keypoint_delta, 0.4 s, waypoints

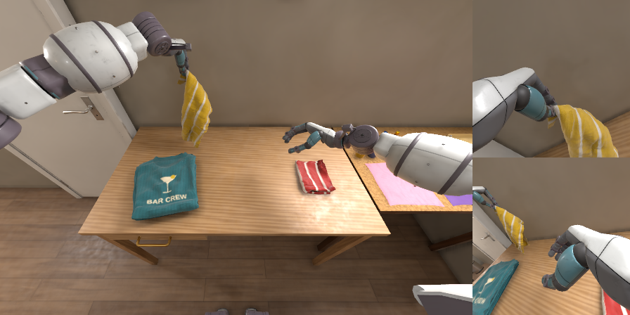R 227 508 524, -81 58 -8, -9 0 100, 50, tips 22 23 153, 30 93 155, 6 93 155. L -227 315 788, 0 94 33, 0 33 -94, 0, tips 18 -49 154, 29 -63 155, 5 -59 154. Base. Head 0 49. Camera 1545, 0 75 66, 100 0 0

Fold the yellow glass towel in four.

R500500500501500495500500504t500500500i500500500m500499500 L566441475504496511506494510t507466486i499522490m501509495 B500500500
